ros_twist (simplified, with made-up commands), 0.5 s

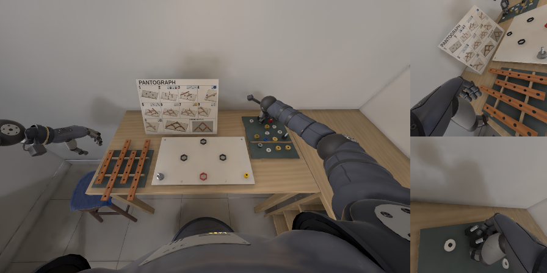R 656 -447 32, 0 0 -100, 63 -77 0, 20, tips 15 23 124, 15 71 125, 6 43 74, -10 40 66, -22 39 60. L 502 414 154, 0 0 -100, -74 67 0, 42, tips 15 -18 124, 21 -75 125, 4 -75 125, -12 -76 122, -28 -78 109. Base. Head -9 53. Camera 124 -11 640, 60 -9 -80, -15 -99 0

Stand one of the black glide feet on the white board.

right_twist: {linear: {x: -0.002, y: 0.000, z: -0.001}, angular: {x: 0.00, y: 0.00, z: 0.00}}
right_gripper: {position: 0.009}
right_thumb: {thumb_x: 0.001, thumb_y: 0.015, thumb_z: -0.002}
right_index: {index_x: 0.002, index_y: -0.023, index_z: -0.002}
right_middle: {middle_x: 0.000, middle_y: 0.000, middle_z: 0.000}
right_ring: {ring_x: 0.000, ring_y: -0.002, ring_z: 0.000}
right_little: {little_x: 0.002, little_y: 0.000, little_z: 0.000}
left_twist: {linear: {x: 0.000, y: 0.000, z: 0.000}, angular: {x: 0.00, y: 0.00, z: 0.00}}
left_gripper: {position: 0.042}
left_thumb: {thumb_x: 0.000, thumb_y: 0.000, thumb_z: 0.000}
left_index: {index_x: 0.000, index_y: 0.000, index_z: 0.000}
left_middle: {middle_x: 0.000, middle_y: 0.000, middle_z: 0.000}
left_ring: {ring_x: 0.000, ring_y: 0.000, ring_z: 0.000}
left_little: {little_x: 0.000, little_y: 0.000, little_z: 0.000}
cmd_vel: {linear: {x: 0.000, y: 0.000}, angular: {z: 0.000}}
head: {pan: 0.00, tilt: 0.00}
